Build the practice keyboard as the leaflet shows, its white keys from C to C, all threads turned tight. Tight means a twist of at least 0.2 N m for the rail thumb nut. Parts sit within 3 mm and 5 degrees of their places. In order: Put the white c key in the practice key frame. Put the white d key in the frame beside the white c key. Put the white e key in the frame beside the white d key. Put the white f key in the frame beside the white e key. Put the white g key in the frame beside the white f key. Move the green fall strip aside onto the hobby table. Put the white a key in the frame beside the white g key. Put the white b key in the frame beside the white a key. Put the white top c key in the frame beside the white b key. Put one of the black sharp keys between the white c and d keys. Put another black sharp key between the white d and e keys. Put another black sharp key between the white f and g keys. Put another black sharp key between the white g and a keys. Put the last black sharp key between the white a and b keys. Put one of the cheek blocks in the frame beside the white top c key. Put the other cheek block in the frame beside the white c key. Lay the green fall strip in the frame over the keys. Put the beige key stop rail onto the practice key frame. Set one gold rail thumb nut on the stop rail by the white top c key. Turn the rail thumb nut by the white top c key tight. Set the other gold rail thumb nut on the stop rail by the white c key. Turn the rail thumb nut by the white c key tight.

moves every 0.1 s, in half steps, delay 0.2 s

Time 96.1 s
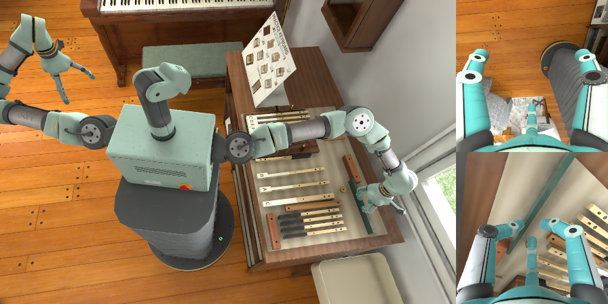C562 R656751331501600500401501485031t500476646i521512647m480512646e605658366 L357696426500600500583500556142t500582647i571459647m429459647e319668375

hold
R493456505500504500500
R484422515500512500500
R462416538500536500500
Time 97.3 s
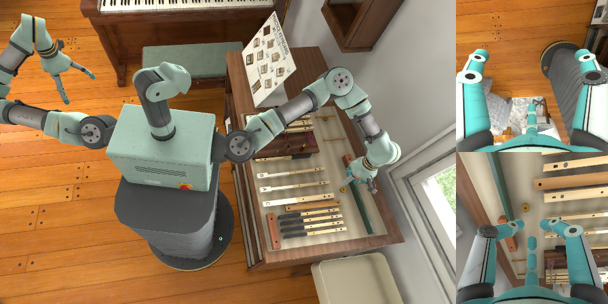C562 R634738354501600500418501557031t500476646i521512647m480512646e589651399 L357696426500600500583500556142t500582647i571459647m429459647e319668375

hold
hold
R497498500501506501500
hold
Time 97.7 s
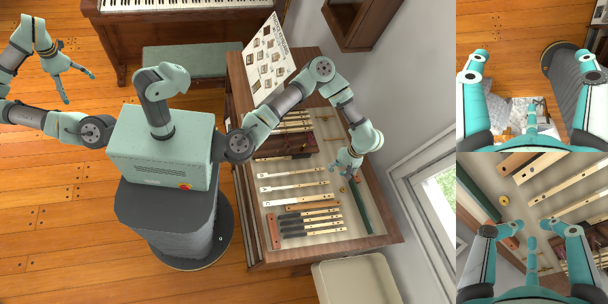C562 R627738362500600500437501578031t500476646i521512647m480512647e582653408 L357696427500600500583500556142t500582647i571459647m429459647e319668375

hold
B500501499
B504509490
R499498499 B511522473
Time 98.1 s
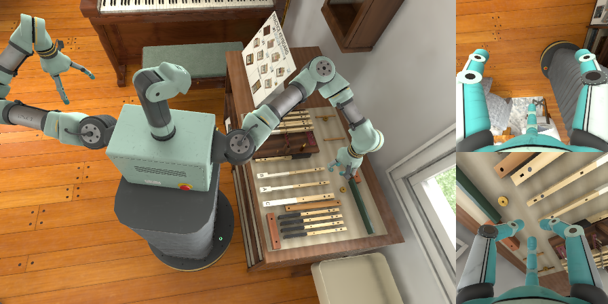C562 R627738362500600500438500579031t500476646i521512647m480512647e582653409 L357696426500600500583500556142t500582647i571459647m429459647e319668375

B518535456
B521540449
B520538453
B514528466
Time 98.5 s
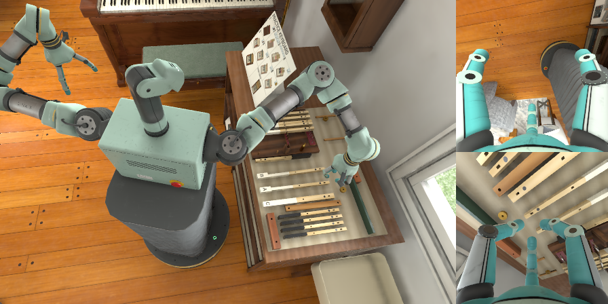C562 R619738353499600500445499584031t500476646i521512647m480512647e578653405 L356695441500600500587500549142t500582647i571459647m429459647e314668390

hold
hold
hold
hold
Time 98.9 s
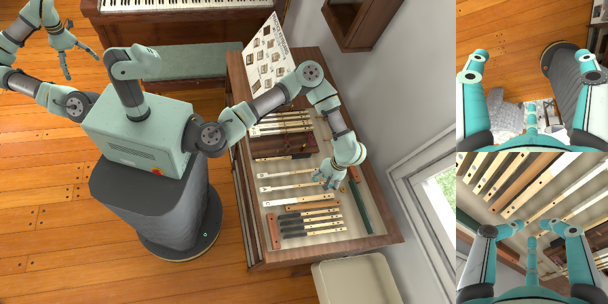C562 R609737349501600500452501588031t500476646i521512647m480512647e573653400 L353697457501600499591500542142t500582647i571459647m429459647e309667412

hold
hold
hold
hold
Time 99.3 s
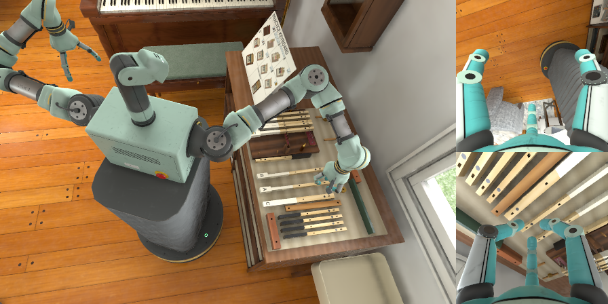C562 R611738347500600500452500588031t500476646i521512647m480512647e574653400 L355696455500600500591500542142t500582647i571459647m429459647e309668411

hold
hold
hold
hold
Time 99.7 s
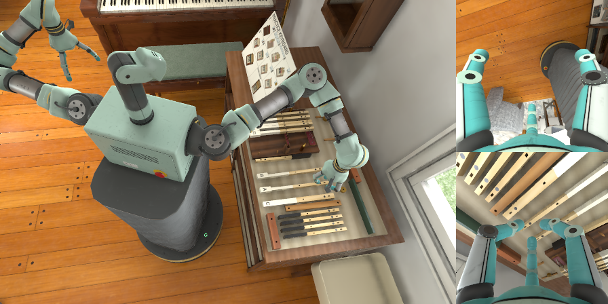C562 R610738347500600500452500588031t500476646i521512647m480512647e574653400 L355696455500600500591500542142t500582647i571459647m429459647e309668411

R494500501500504500500i499500500m501500500
R480520513500520500500t500502499i497498499m503498499
R463542528500538500500t500506498i493496497m507496497
R452556538500550500500t500502499i498499499m502499499
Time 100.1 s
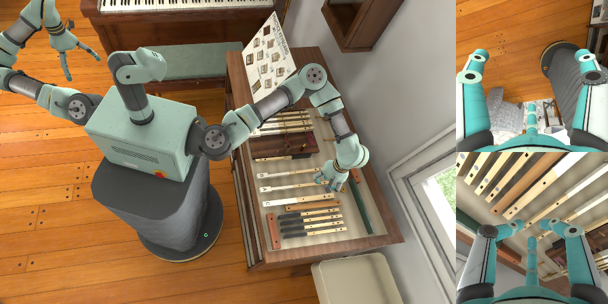C562 R610738347500600500453500588031t500476646i520512646m480512646e574653400 L355696455500600500591500542142t500582647i571459647m429459647e309668411

R450558539500550500500t500503499i496498498m504498498
R459546530500542500500t500498502i503502502m496502502
R471532519500530500500
R483518511
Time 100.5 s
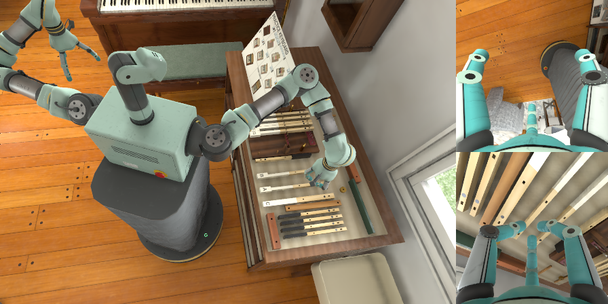C562 R602747354500600500478500598022t500480645i516509645m485509645e569662409 L355696455500600500591500542142t500582647i571459647m429459647e309668411

Rt500499500
hold
R498500499500502500500
hold
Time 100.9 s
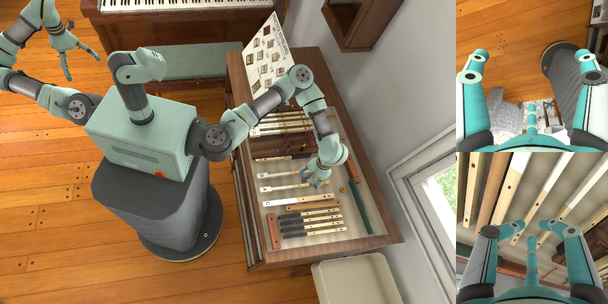C562 R600750355500600500485500599028t500478647i519511647m481511647e568664411 L355696455500600500591500542142t500582647i571459647m429459647e309668411

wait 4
R502498497
hold
hold
hold
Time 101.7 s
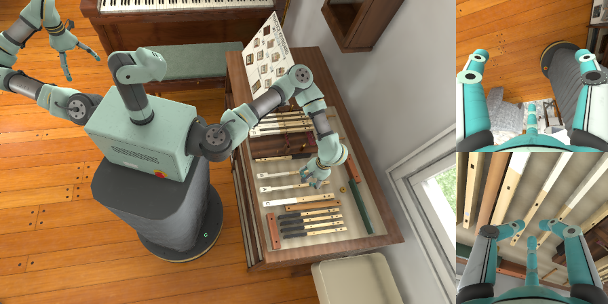C562 R600750355500600500486500599028t500478647i519511647m481511647e568665411 L355696455500600500591500542142t500582647i571459647m429459647e309668411

R499530497
R501562498
R501578498
R501572498
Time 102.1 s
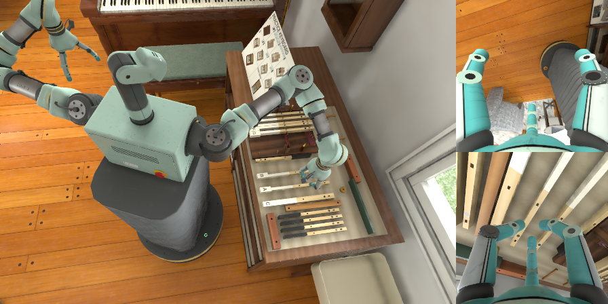C562 R600752355500600500486500599028t500478647i519511647m481511647e568665411 L354696455500600500591500542142t500582647i571459647m429459647e309668411

R499554497
R499540497
hold
R499512497
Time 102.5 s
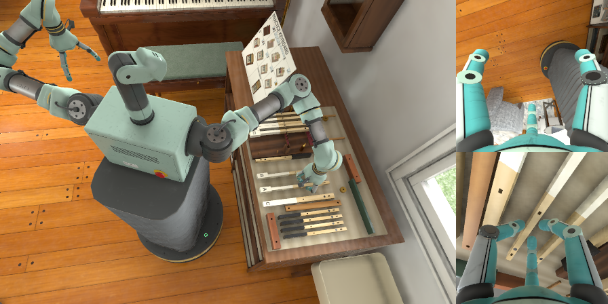C562 R601763355500600500486500599028t500478647i519511647m481511647e569675410 L355696455500600500591500542142t500582647i571459647m429459647e309668411

hold
hold
hold
Rt500504500i496498500m504498500
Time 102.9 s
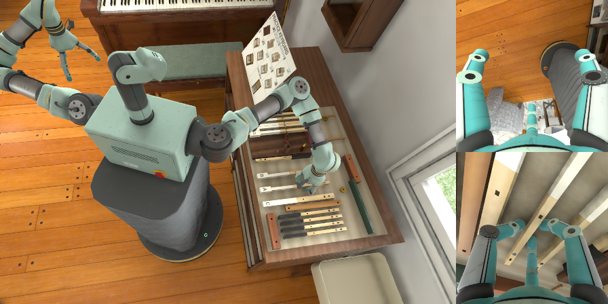C562 R601765355500600500486500599028t500478647i519511647m481511647e569677410 L355696455500600500591500542142t500582647i571459647m429459647e309668411

Rt500505500i496497500
Rt500505500i496497500m505497500
Rt500505500i495497500m505497500
Rt500501500i495497500m505497500
Ri495497500m500500499
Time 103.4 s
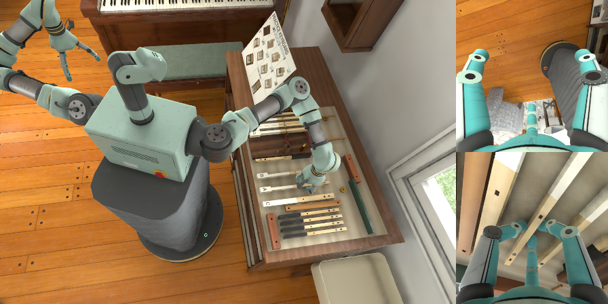C562 R601765355500600500486500599020t500482647i516509647m484509647e569677410 L355696455500600500591500542142t500582647i571459647m429459647e309668411

Rt500506498i494496497m506496497
Rt500517491i483489488m518489488
Rt500526485i473483478m528483479
Rt500528482i473482475m527482476
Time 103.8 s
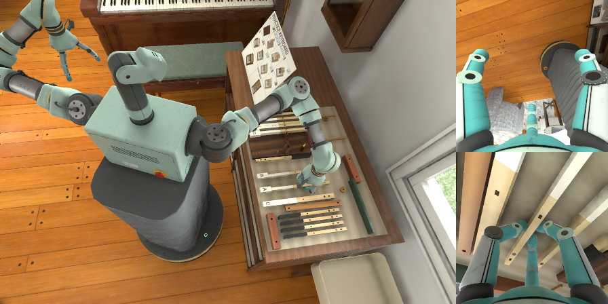C562 R601765355500600500486500599015t500483647i511508647m487508646e569677410 L355696455500600500591500542142t500582647i571459647m429459647e309668411

R498496499i477482479m522482480
R498490499t500527483i476482477m524482478
R498478499t500526484e503474499
R501450498e502456501
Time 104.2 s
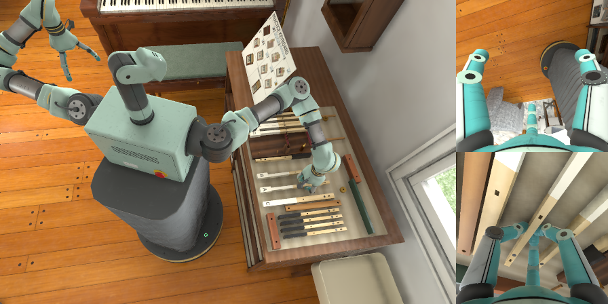C562 R601765355500600500486500599006t500485646i505507644m495507643e569677410 L355696455500600500591500542142t500582647i571459647m429459647e309668411

R501420498
R499394497
R499384497
R498380496
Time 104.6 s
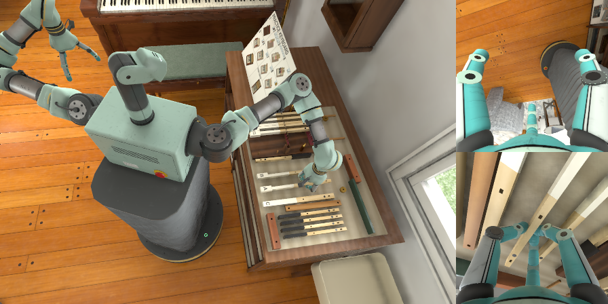C562 R601759355500600500486500599006t500485646i505507644m495507643e569672410 L355696455500600500591500542142t500582647i571459647m429459647e309668411

R499384497
R499414497502500501500
R499450497
hold
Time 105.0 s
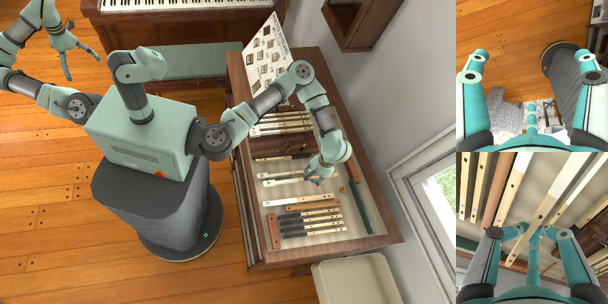C562 R601742355500600500486500599006t500485646i505507644m495507643e567658411 L355696455500600500591500542142t500582647i571459647m429459647e309667411

hold
hold
hold
R493496543
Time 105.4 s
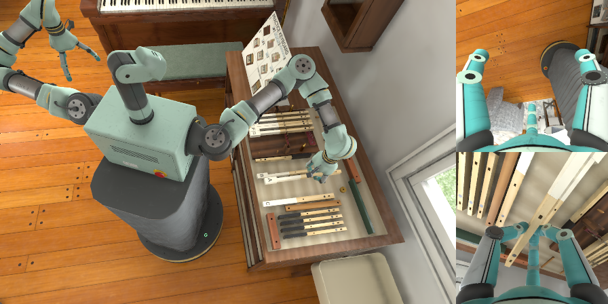C562 R601736355500600500486500599006t500485646i505507644m495507643e566653410 L355696455500600500591500542142t500582647i571459647m429459647e309667411

R486496587497500501500
R480498626
R476498639e398518586
R476498642e396516578
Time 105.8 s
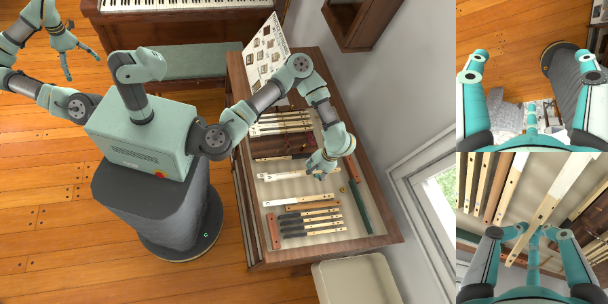C562 R600735362500600500486500599006t500485646i505507644m495507643e559655418 L355696455500600500591500542142t500582647i571459647m429459647e309667411

R477498641499500502500e397516569
R477498641e400520561
R479500642499500502500e406522553
R478500643499500502500
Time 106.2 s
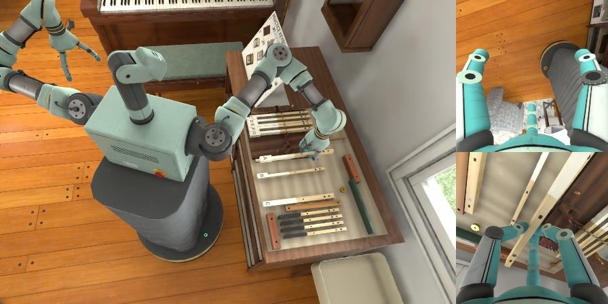C562 R597735384500600498486502599006t500485646i505507644m495507643e544657429 L354696455500600500591500542142t500582647i571459647m429459647e309668411

R477504641499500502500
R482520619
R485542593499500502500
R492564557
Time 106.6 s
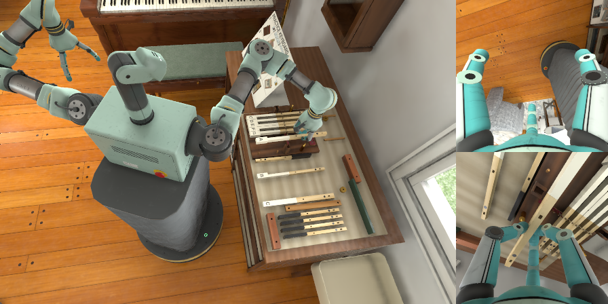C562 R594736404499600497486502599006t500485646i505507644m495507643e533660434 L354696455500600500591500542142t500582647i571459647m429459647e309668411

R496574528
R499558509
R500534500
hold
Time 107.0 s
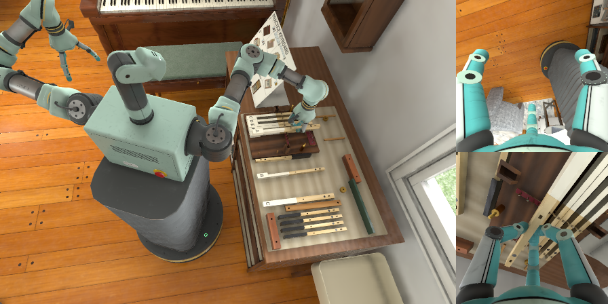C562 R592745416498600496486503599006t500485646i505507644m495507643e528671437 L354696455500600500591500542142t500582647i571459647m429459647e309668411

hold
hold
hold
hold
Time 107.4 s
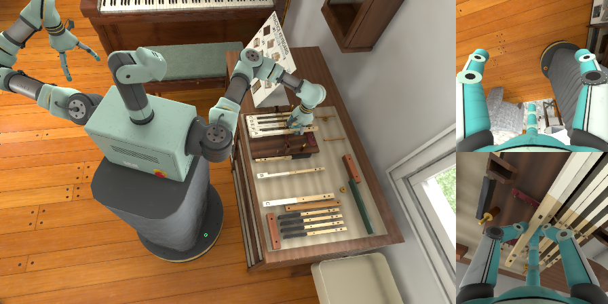C562 R592748416498600497486503599006t500485646i505507644m495507643e528673437 L354696455500600500591500542142t500582647i571459647m429459647e309668411

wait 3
R502500497500502500500
R504502498
R504504498
R503504499501502498500
R501504498
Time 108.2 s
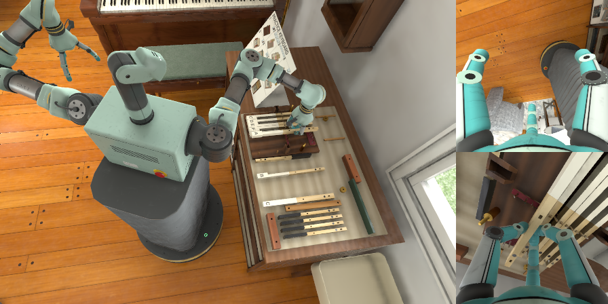C562 R592749416498600497487503599006t500485646i505507644m495507643e528673437 L354696455500600500591500542142t500582647i571459647m429459647e309668411

R501506498499500497500
R502508497
R502514497
R502518497
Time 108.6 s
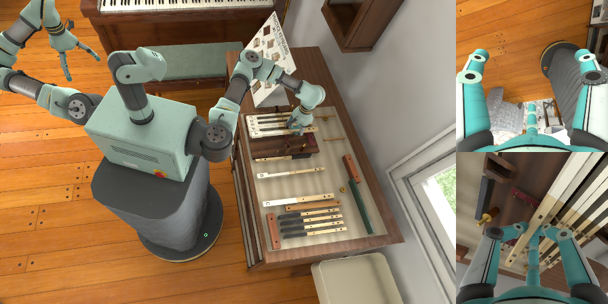C562 R592750416499600497487503599006t500485646i505507644m495507643e528674437 L354696455500600500591500542142t500582647i571459647m429459647e309668411

R499522497501498498500
hold
hold
R501502498500500500500
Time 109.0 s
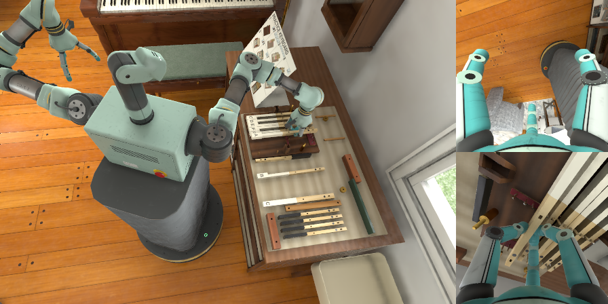C562 R592753416500600497487503599006t500485646i505507644m495507643e527677437 L354696455500600500591500542142t500582647i571459647m429459647e309668411

R501500498500502500500
hold
hold
hold
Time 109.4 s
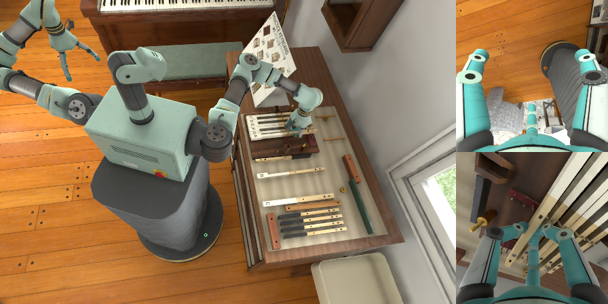C562 R592754416501600497487503599006t500485646i505507644m495507643e527678437 L354696455500600500591500542142t500582647i571459647m429459647e309668411

Rt500520489i481486484m518486485
Rt500507497i493495496m507495496
Rt500499500i501500500m499500500
Rt500498500i502501500m498501500
Rt500498500i502501500m497502500
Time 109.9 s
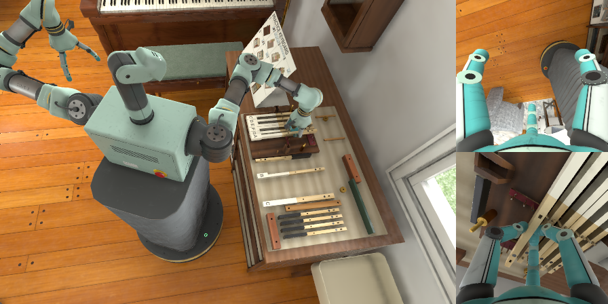C562 R592754416501600497487503599008t500484646i506507644m495507644e527678437 L354696455500600500591500542142t500582647i571459647m429459647e309668411

Rt500497500i503502500m497502500
Rt500497499
Rt500499500i505502501m495501501
Ri506501501m493501502
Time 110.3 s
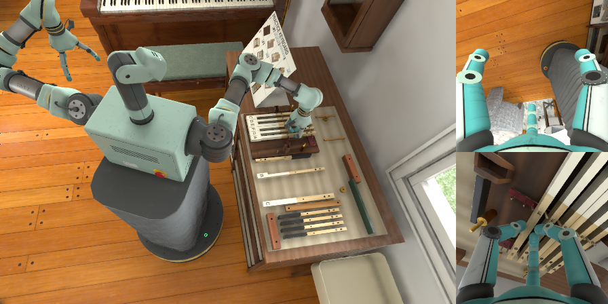C562 R592753416501600497487503599015t500480647i509509644m491510644e527678437 L354696455500600500591500542142t500582647i571459647m429459647e309668411

Ri506501501m493501502
Rt500499500i505500501
Rt500499500m497500501
Ri502500501m498500501
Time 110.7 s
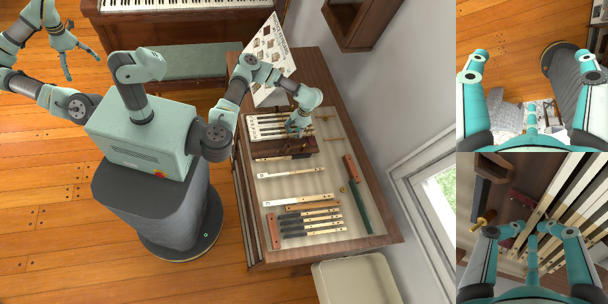C562 R592753416501600497487503599023t500480647i515511646m485511646e527678437 L354696455500600500591500542142t500582647i571459647m429459647e309668411

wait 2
R502454494e503458502
R504414483t500499500i502501500m498501500
R510402449
R513424408502498501500m499500500
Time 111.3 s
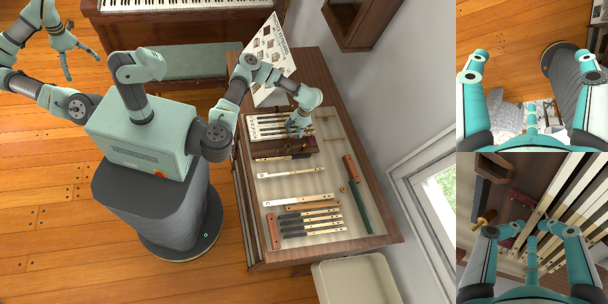C562 R592753416500600497487503599026t500479647i518510646m482511647e527677437 L354696455500600500591500542142t500582647i571459647m429459647e309668411

R517462375
R521490358503498502500
R522518354503498502500
R520536356e599508450
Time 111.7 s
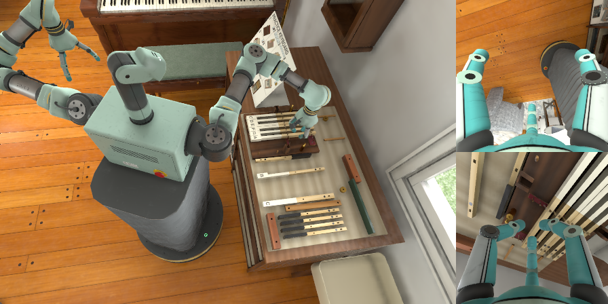C562 R594740406501600497487503599029t500478647i519511646m481511647e532665436 L354696455500600500591500542142t500582647i571459647m429459647e309668411

R518546366503498499500e592518450
R515546383e582522451
R511538409501498498500
R508528436500498500500
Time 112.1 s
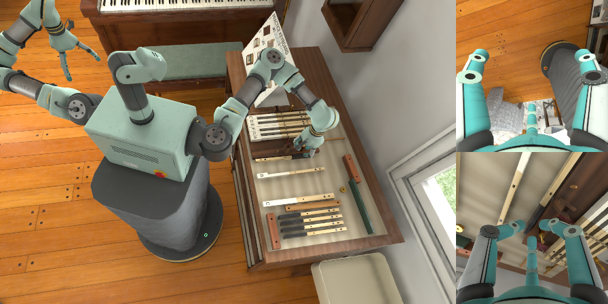C562 R597744384500600499486501599029t500478647i519511646m481511647e547665428 L355696455500600500591500542142t500582647i571459647m429459647e309668411

R505514463500498500500
R503506481
hold
hold
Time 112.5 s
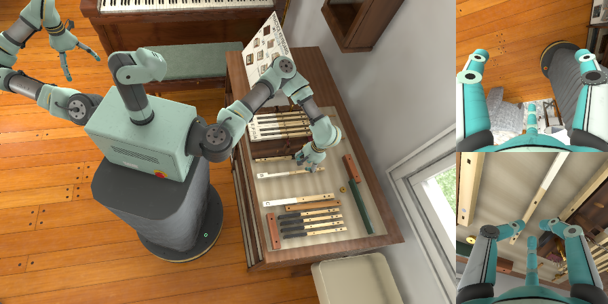C562 R598750372500600500484500599029t500478647i519511646m481511647e556667422 L355696455500600500591500542142t500582647i571459647m429459647e309668411

hold
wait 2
R498532499
R500562500
R500578500
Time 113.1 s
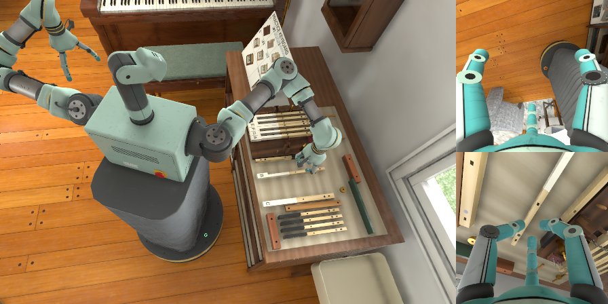C562 R598750371500600500484500599029t500478647i519511646m481511647e556668422 L355696455500600500591500542142t500582647i571459647m429459647e309668411

R501572498
R499554497
R499540497
R499524497
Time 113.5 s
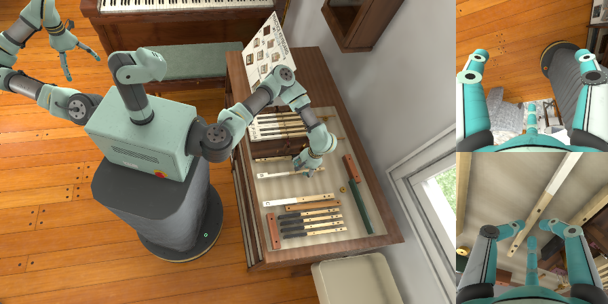C562 R598761372500600500484500599029t500478647i519511646m481511647e557676422 L355696455500600500591500542142t500582647i571459647m429459647e309668411

hold
hold
hold
hold
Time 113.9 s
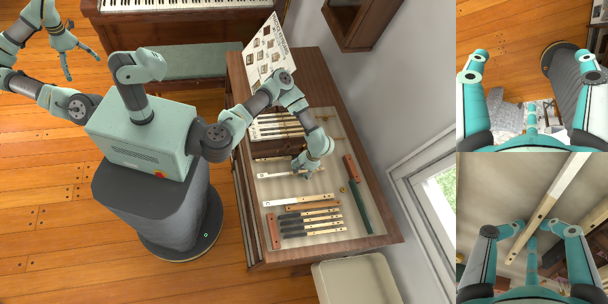C562 R598765371500600500484500599029t500478647i519511646m481511647e557681421 L354696455500600500591500542142t500582647i571459647m429459647e309668411

Rt500509500i493496500m507496500
Rt500512500i490494500m510494500
Rt500508500i492495500m507496500
Rt500506496i493495495m508495495
Rt500516489i483488486m518487485
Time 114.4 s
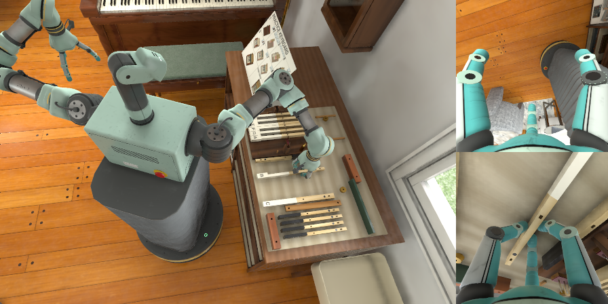C562 R598765371500600500484500599017t500484648i514509647m486509648e557681421 L354696455500600500591500542142t500582647i571459647m429459647e309668411

Rt500521485i478485481m523484480
R501494498t500524484i482485484m519484483
R501486498t500525484i484484485m516483485
R501464498i480485483m515483486
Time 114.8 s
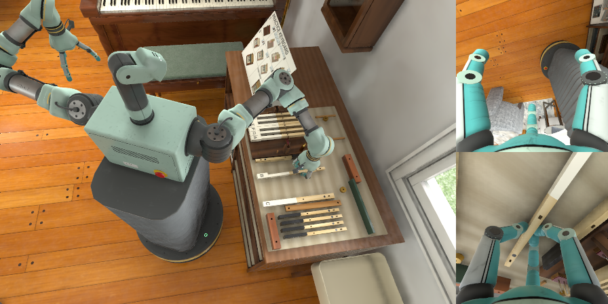C562 R598765371500600500484500599007t500485645i506507642m495507642e557681421 L355696455500600500591500542142t500582647i571459647m429459647e309668411

R499434497i480484482m515482486
R499406497
R498388499e496404502
R498382499m515481485
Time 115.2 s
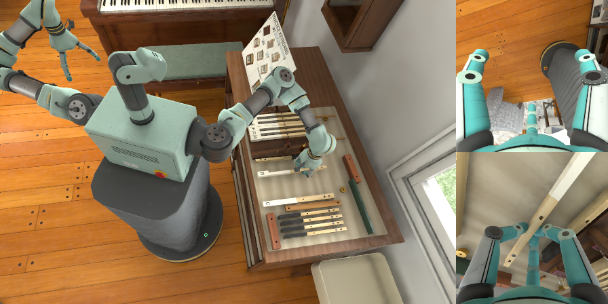C562 R598759371500600500484500599007t500485645i505508642m494507642e557678422 L355696455500600500591500542142t500582647i571459647m429459647e309668411

R498378499
R499400497m514480486
R499432497m521484482
Rt501524485
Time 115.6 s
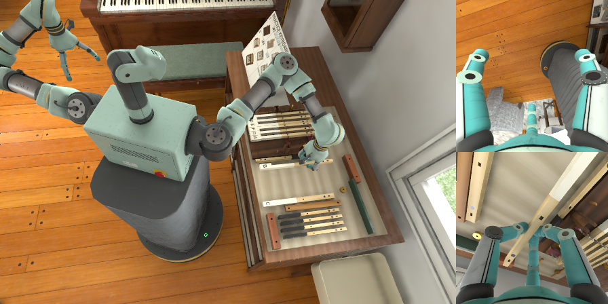C562 R598741371501600500484500599006t500485645i505508642m494507642e556663422 L354696455500600500591500542142t500582647i571459647m429459647e309667410

hold
hold
hold
R494498542
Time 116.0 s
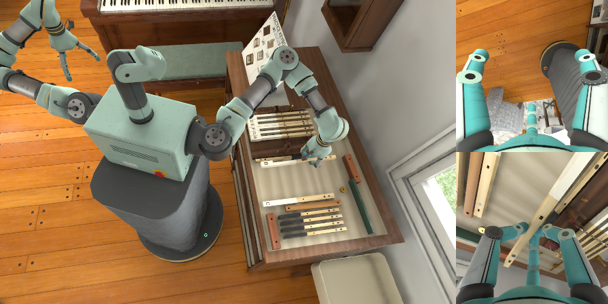C562 R598735371500600500484500599006t500485645i505508642m495507642e555656422 L355696455500600500591500542142t500582647i571459647m429459647e309667410

R489498583499500502500
R482498622
R480500637497498501500
R476502642
R480506637
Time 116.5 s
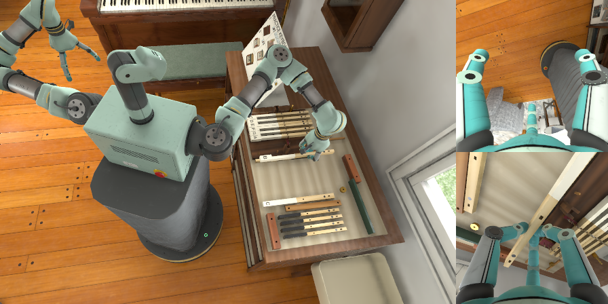C562 R597735384500600499484501599006t500485645i505508642m495507642e544659429 L355696455500600500591500542142t500582647i571459647m429459647e309667410

R481524617e430534533
R485546588
R491566554
R497574527
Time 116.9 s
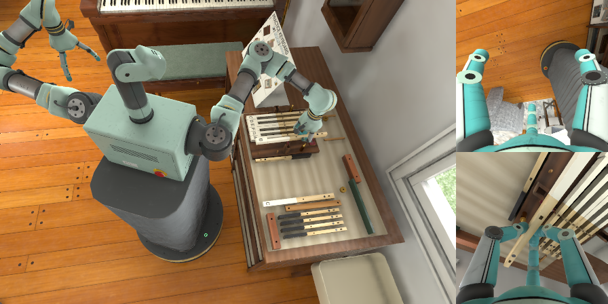C562 R594737403500600498484502599006t500485645i505508642m495507642e534663435 L354696455500600500591500542142t500582647i571459647m429459647e309667410

R500558507500500500500
R500534500
hold
hold
